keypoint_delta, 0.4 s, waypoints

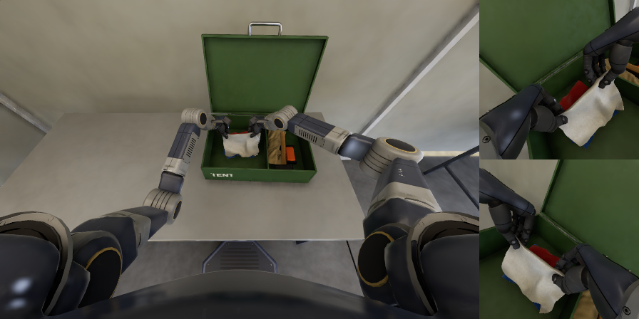R 57 581 517, -27 96 -5, -28 -3 96, 0, tips 16 40 123, 21 56 125, 4 55 125, -13 51 122, -27 53 110. L -63 581 516, 24 97 -4, -25 3 -97, 0, tips 17 -37 126, 19 -52 126, 4 -51 126, -13 -47 122, -28 -49 110. Base. Head 0 57. Camera 719, 0 84 54, 100 0 0

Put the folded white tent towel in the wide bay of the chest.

R499536546502500493504502485t501515494i499491497m500496498r500500500 L501537545496499490496501490t500475491i500514495m501507497r500500500l500500500 B500500500 E501500
